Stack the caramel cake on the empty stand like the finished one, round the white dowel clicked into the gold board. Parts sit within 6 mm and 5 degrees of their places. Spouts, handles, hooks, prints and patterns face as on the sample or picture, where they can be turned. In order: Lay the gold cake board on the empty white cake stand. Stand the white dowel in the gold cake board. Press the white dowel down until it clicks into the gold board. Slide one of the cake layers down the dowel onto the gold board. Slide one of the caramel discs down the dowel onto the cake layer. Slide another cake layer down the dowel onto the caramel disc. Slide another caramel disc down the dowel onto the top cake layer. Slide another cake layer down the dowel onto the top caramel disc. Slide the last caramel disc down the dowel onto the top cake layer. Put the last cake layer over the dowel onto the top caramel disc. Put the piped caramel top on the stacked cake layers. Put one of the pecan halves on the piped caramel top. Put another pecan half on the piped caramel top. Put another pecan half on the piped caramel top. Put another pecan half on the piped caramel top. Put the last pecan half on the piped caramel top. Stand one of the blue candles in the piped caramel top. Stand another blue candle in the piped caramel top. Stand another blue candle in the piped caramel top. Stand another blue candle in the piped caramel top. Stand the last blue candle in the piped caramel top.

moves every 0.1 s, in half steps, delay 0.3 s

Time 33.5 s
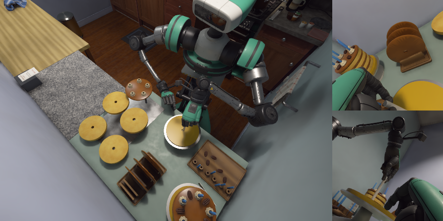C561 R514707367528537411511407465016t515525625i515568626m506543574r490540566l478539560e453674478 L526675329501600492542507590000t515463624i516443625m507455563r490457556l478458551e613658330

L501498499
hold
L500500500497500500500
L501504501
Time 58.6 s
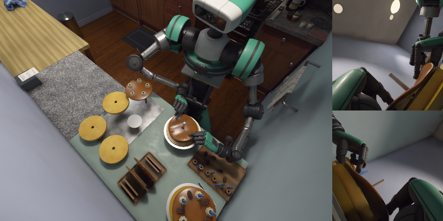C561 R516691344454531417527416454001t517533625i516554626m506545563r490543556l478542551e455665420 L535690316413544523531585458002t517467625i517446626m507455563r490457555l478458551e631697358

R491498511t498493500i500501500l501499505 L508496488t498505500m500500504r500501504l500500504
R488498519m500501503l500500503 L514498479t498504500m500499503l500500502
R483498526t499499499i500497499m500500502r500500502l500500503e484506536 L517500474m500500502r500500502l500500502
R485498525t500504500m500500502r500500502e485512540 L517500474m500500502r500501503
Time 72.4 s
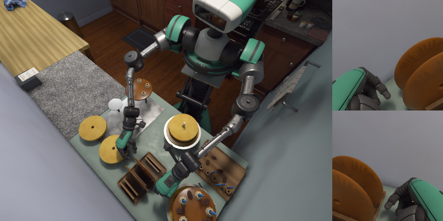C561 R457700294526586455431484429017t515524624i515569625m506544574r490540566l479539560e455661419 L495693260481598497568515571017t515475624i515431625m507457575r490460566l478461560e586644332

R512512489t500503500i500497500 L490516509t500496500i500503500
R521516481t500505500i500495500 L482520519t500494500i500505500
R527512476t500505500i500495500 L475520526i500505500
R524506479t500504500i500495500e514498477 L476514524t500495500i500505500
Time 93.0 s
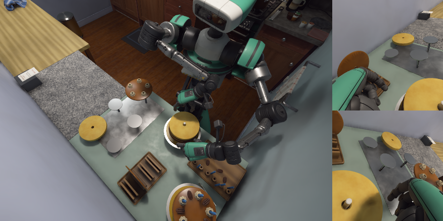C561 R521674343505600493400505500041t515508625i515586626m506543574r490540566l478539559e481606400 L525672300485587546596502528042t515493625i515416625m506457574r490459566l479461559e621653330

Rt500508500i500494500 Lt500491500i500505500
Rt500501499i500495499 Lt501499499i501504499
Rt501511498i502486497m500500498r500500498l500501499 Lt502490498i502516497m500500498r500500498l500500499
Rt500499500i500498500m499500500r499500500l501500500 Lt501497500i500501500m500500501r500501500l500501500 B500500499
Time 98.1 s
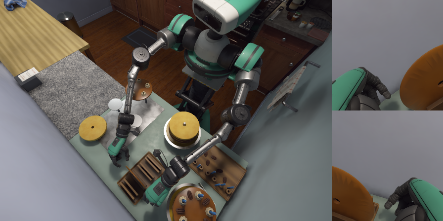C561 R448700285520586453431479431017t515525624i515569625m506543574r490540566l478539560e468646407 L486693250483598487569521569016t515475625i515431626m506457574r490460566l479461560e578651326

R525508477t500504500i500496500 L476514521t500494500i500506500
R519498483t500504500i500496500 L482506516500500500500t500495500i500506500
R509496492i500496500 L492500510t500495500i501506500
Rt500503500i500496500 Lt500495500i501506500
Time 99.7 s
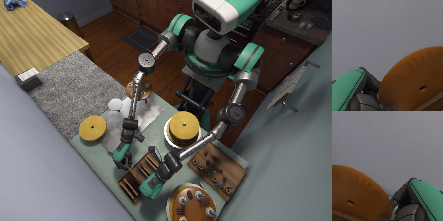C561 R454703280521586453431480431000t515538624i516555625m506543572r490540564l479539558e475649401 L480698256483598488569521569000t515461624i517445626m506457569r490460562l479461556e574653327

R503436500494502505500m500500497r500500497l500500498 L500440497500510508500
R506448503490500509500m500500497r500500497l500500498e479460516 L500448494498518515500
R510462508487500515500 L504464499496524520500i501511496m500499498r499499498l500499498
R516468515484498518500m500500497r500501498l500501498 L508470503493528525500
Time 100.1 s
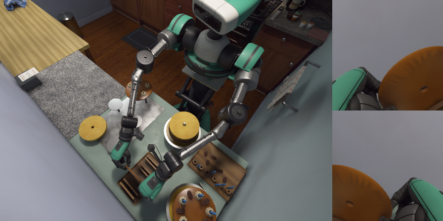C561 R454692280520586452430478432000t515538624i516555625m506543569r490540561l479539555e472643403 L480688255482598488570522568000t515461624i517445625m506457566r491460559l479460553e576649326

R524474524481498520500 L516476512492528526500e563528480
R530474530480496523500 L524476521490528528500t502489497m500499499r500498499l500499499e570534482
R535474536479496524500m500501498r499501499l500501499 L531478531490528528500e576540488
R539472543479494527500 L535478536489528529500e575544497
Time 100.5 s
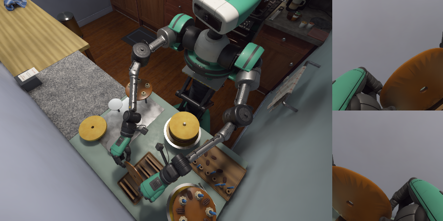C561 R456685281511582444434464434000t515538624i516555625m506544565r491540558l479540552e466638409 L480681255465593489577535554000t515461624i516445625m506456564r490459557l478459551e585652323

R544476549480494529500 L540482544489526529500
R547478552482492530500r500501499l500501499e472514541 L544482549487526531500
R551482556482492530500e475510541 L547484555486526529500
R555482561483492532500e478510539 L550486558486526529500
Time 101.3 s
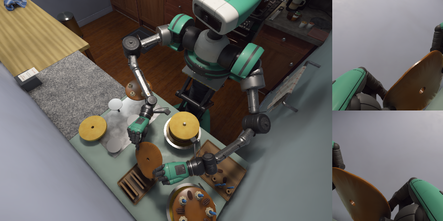C561 R473675301487563423462425445000t515538624i516555625m506545563r490542556l478542551e453643427 L495672273428569492568572515000t515461625i516445625m506455563r490457556l478458551e615673327

R567490571487492539500e492502521 L566492573479524527500
R569492573488492538500e494500517 L566494575477524526500
R570492571490492539500e495498513 L567494574478526523500
R571494573492492539500e498500507 L569496573476526521500
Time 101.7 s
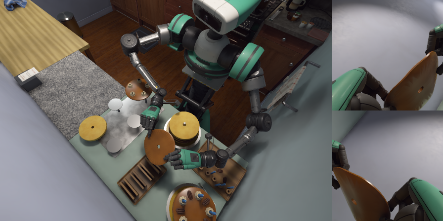C561 R485671315478549416485413453000t516538624i516555625m506545563r490542556l478542551e450643432 L507669287416553495553584494000t515462625i516445625m506455563r490457556l478458551e625684337

R572496570494494538500e500498500 L569498570478524520500
R572498564495496537500e503498489 L566500567478524517500
R571498557498496537500e506498483 L564500558478524514500
R564502550501496534500e508496479 L558504550478522512500
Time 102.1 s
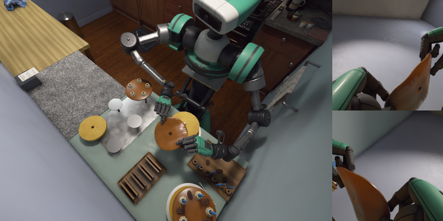C561 R500668330472536411511409460000t516538624i516555625m506545563r490542556l478542551e450643434 L521667302408538501536588471000t516462625i516445625m506455563r490457556l478458551e634691347

R549502536502498526500 L545504538485518508500
R533504521502500517500 L528504525490514504500
R517504509501500510500 L514504512
L504502504
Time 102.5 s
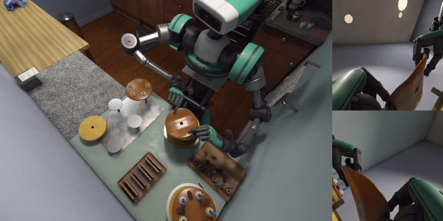C561 R514667342467527409533414462000t517538624i516555625m506545563r490542556l478542551e451643431 L533666313405530508522585453000t516462625i516445625m506455563r490457556l478458551e639694353

hold
R500500500501500501500
hold
hold
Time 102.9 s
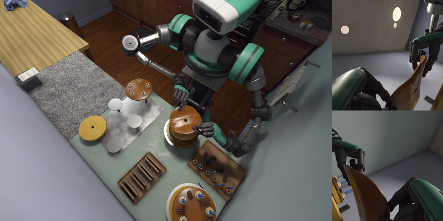C561 R516668344465525410538416462000t517538624i516555625m506545563r490542556l478542551e452643429 L536667316405529511519584449000t516462625i516445625m506455563r490457556l478458551e639694354

R499504499 L499506501t500488495
R499512499t499511497r500501500 L499512501
R499526499 L497526500
R500536500e506518492 L496536501
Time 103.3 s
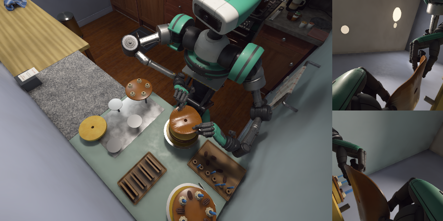C561 R516668344465525410538416462000t517538624i516555625m506545563r490542556l478542551e451643430 L536667316405529512519584449000t516462625i516445625m506455563r490457556l478458551e639694354

R500542500e505516490 L497540503
R500536500t499508497i502492497 L499536501t499491497i501508497
R500524500t500503499i501497499 L500524500t500497499i500503499
R500508500t500499500i500501500 L500510500t500501500i500499500
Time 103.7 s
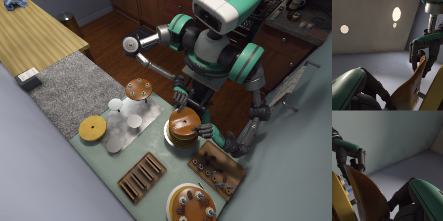C561 R516674344465525410538416461000t516538625i516555625m506545563r490543556l478542551e452646428 L536673316405529512519584449000t516462624i516446625m506455563r490457556l478458551e638696356

Rt500499500i499501500 Li500498500
R500498500t500499500i499502500 L500498503t501501500i500497500
R500496500t500498500i499503500 L499496501t501502500i500497500
R500496500t500497500i499504500 L500494500t501503500i499497500
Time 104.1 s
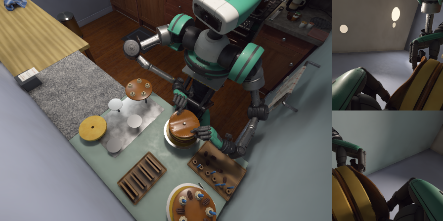C561 R516678344465525410538416462000t517536625i517556626m506545563r490543556l478542551e453648428 L536677316405529512519584449000t516464625i516445625m506455563r490457556l478458551e637697357

R500496500i500503500
R497496503t501498499 L501496499
R492496510 L506496492t500501499
R489496518 L512496484
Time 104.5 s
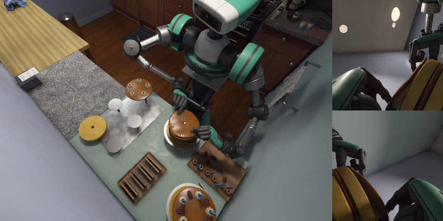C561 R516677344465525410539416461004t516533625i516559625m506545563r490543556l478542551e453648428 L536677316405529512519584449004t516467625i516441625m506455563r490457556l478458551e637696357

R486498523t499499500 L517498477
R485498525t499500500 L517498474t499499500
R486500521t499501500m500500502r500499502l500499501e488510535 L512498478e487504495
R491500514t499502500i500501500m500498504r500500504l501498505e490516531 L508498485t499498500i500499500m500500502r500501502l500501501e484510501
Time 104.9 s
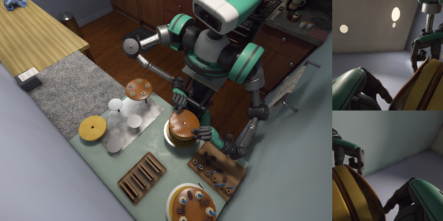C561 R514677346465525410539416462006t517531624i516560625m506545563r490543556l478542551e451647432 L537676314405529512519584449006t517469624i516441625m506455563r490457556l478458551e637696356

R495500507m500499507r500499504l500499504 Lm500499504r500503503
Rt499501500m500500504r500498506l501498504 L501500499i500499500m500501505r500502506l501502505
Rm500500502r500498505l500499504 Lm500502507r500501504l501501503
Ri499500500m500500502r500499505l501499504 Lm500502506r500500503l501501506
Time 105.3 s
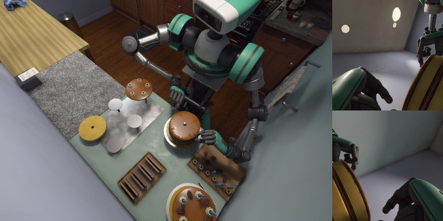C561 R512677350465525410538416461005t516532624i516560625m507543566r490542559l478540553e449649437 L540676310405529512519584449005t516467624i516440625m506455564r490458557l478459551e635697355

R500498503r500500502 L500498500m500500505r500500502
R495494507m500500502r500500501 L502492493m500500502r500500502l500501504
R490486507500502497500t500497500i500503500m500500502r500500501l500500501 L504482486503500500500t499504500i499496500m500500502r500500502l500500502
R485474492498506491500t500491500i500509500m500500502 L490460480510496496500t499510500i499491500r500500502l500500501
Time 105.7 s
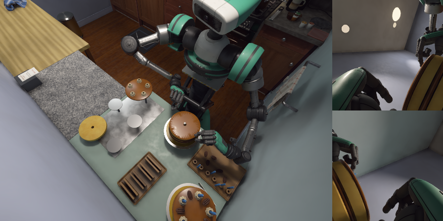C561 R512677350465525410539416461005t515533624i516561625m507543570r490540565l479539558e449649437 L540676310405529512519584449004t515467624i516440625m507457572r490460562l479460557e635697355

R479464473498512486500t500486500i500514500m500500502 L472442475518492490500t500515500i500486500r500500502
R471460453500518479500t500483500i500517500m500500502e507494478 L450434472525488486500t500517500i500483500r500500502
R463464442503520476500t500482500i500518500e510496472 L438436473531486483500t500518500i500482500
R455470438503520476500t500482500i500518500e508496476 L431444474532484482500t500518500i500482500
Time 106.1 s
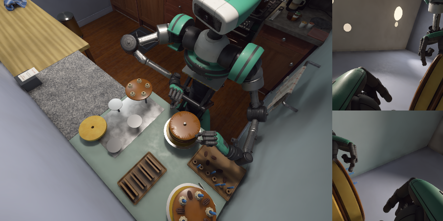C561 R509673350463526411534414461013t515527624i516566625m507543573r490540566l479539559e448648438 L538670306405530512522586454013t515473624i515434625m507457574r490460565l478461559e634694351

R449478446504518478500t500485500i500515500e504494486 L432456475529484482500t500515500i500485500
R458484463505514482500e502492493 L447472480522486486500
R470492476503508489500e500494497 L464486487515490489500
R485494489500504494500 L483492494
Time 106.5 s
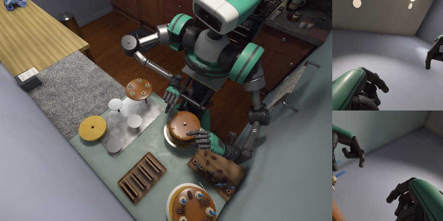C561 R501666338456534417514411456046t515505624i515589626m507543574r490540566l479539560e450647434 L526659300409540511536590475046t515495624i515411626m507457574r490460566l479461559e631688342

hold
R500498500
hold
B500499500
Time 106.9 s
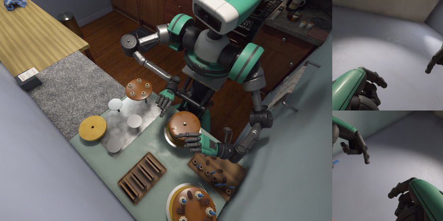C561 R495665334455539420505411454056t515499624i515595626m507543574r490540566l479539560e450646434 L520656298411545510543589485056t515501624i515405625m507457574r490460566l479461559e630685339

B500493498
L499500501 B499481494
B499466489
B499455486
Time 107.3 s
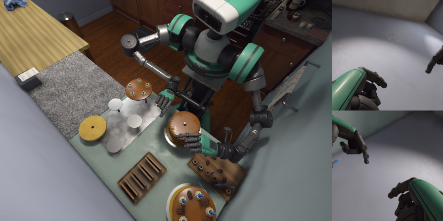C561 R495665334454539420505411454056t515499624i515595626m507543574r490540566l479539560e449646434 L519656298411544510543589485056t515501624i515405625m507457574r490460566l479461559e629685340

B498448484
B498445483
B498447484
B498454486
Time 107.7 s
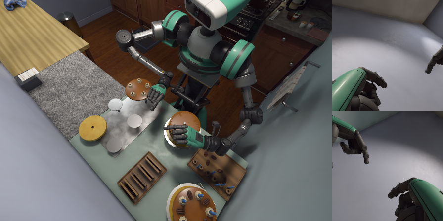C561 R478665348451539422503411454056t515499624i515595626m507543574r490540566l479539560e437646449 L500656311411545513542589483056t515501624i515405625m507457574r490460566l479461559e613685348

B498465489
B499477492
hold
hold
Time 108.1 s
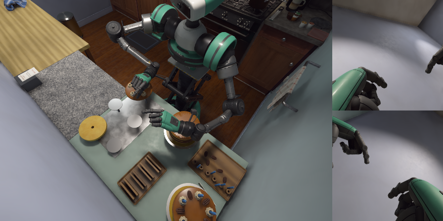C561 R459665365449539424501411454056t515499624i515595626m507543574r490540566l479539560e422646468 L480656328412545516542589481056t515501624i515405625m507457574r490460566l479461559e594685359

hold
hold
hold
hold
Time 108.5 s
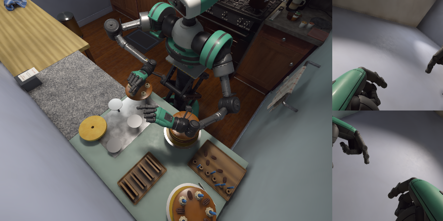C561 R458665366448539424501411454056t515499624i515595626m507543574r490540566l479539560e421646470 L479656328412544517541589481056t515501624i515405625m507457574r490460566l479461559e592685360

hold
hold
hold
hold
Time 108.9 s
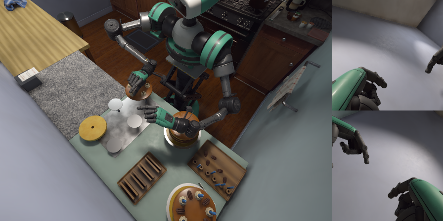C561 R457665367448539424501411454056t515499624i515595626m507543574r490540566l479539560e421646470 L478656329412545517542589481056t515501624i515405625m507457574r490460566l479461559e592685360

R497500500 L496498501501500499500
R481498493502504493500 L482496495506496495500
R463496483505508487500 L465494488513492488500
R442498474508510479500 L444496483518488481500
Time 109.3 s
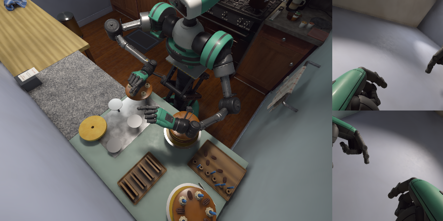C561 R457665366448539424501411454056t515499624i515595626m507543574r490540566l479539560e421646470 L478656329412545517542589482056t515501624i515405625m507457574r490460566l479461559e592685360

R426502472510512475500e495486515 L429500478524484476500
R415506475513512472500e495482518 L423504475525482474500
R411508476513512472500e495484518 L423510478525482474500
R410514479514510471500e495490521 L425520479525482474500
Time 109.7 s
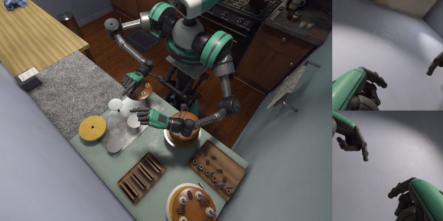C561 R446666362449550430486415450056t515499624i515595626m507543574r490540566l479539560e420645472 L468656325417553517553585496056t515501624i515405625m507457574r490460566l479461559e587679355

R409516483516510470500e496490520 L425526479525480474500
R407520484516510470500e496488517 L425532479525480474500
R409526486514508468500e498488510 L424536482525480474500
R409532488516508467500 L426544486525480474500
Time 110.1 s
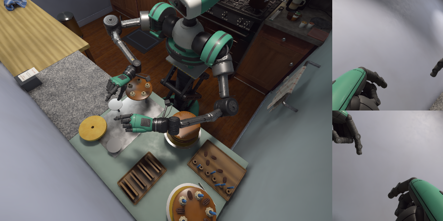C561 R428669357456567440465426443056t515499624i515595626m507543574r490540566l479539560e419642476 L452660321426564519567572518056t515501624i515405625m507457574r490460566l479461559e577670348

R408534491517508465500 L427548488525480474500
R411538491516506464500 L428556492525478474500
R417542492516506464500 L432558497524476476500
R421546493513506464500 L436562501522476477500
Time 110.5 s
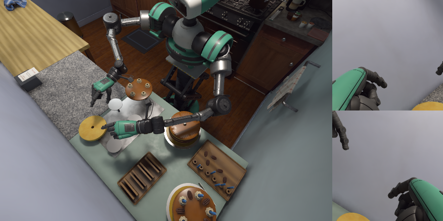C561 R409676355470582451445444438056t515499624i515595626m507543574r490540566l479539560e419640477 L437669317436573523575554540056t515501624i515405625m507457574r490460566l479461559e563663346

R428548495512508462500 L439564504522476477500
R437552495510508461500e507500466 L443566511522474477500e427484523
R445552496509508462500 L447566516522472477500e429484529
R453552496505508463500 L454566520521472478500e433490533
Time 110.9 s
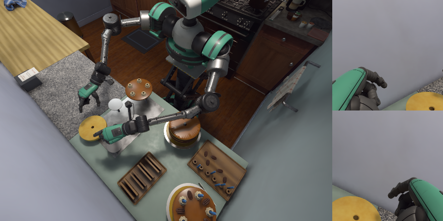C561 R393686354492592461430467437056t515499624i515595626m507543574r490540566l479539560e420640473 L424682317444579527574532559056t515501624i515405625m507457574r490460566l479461559e548660349

R463554498502508466500 L461562525519472480500
R475546499500506473500 L470550524516476482500
R485534498500506479500 L479538522513480488500
R494518497 L489520512
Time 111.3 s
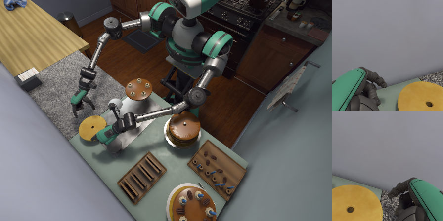C561 R384697353514592465421489439056t515499624i515595626m507543574r490540566l479539560e422644465 L415696321451582529564511576056t515501624i515405625m507457574r490460566l479461559e534658356

R500506500499502496500 L497506506501496499500
hold
hold
hold
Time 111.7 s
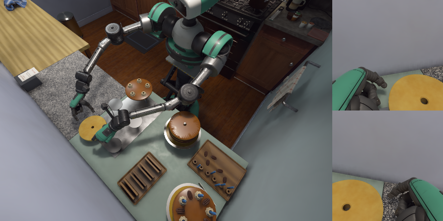C561 R382702352523591464419497442056t515499624i515595626m507543574r490540566l479539560e424647462 L412701324453583530557503582056t515501624i515405625m507457574r490460566l479461559e529658359

hold
L501500499
R499500501
hold
hold
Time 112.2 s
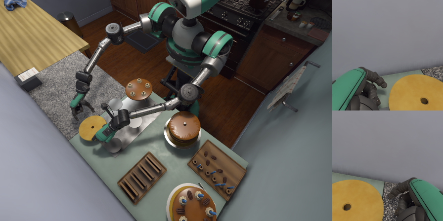C561 R382702353523590464419497442056t515499624i515595626m507543574r490540566l479539560e424648462 L412701324453583530557503582056t515501624i515405625m507457574r490460566l479461559e529658359

hold
R501514499 L500516500
R502530496501500501500 L500532500
R505538493 L497540503500500497500
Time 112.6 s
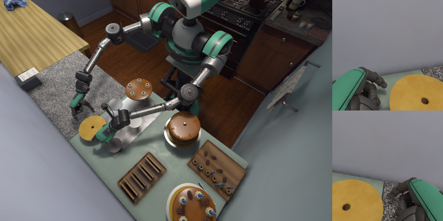C561 R382702353523590464419497442056t515499624i515595626m507543574r490540566l479539560e424648462 L412701324453583530557503582056t515501624i515405625m507457574r490460566l479461559e529658359

R506534492 L494534505
R510520491 L488520511
R513506488 L487508515
R513498488 L488500514
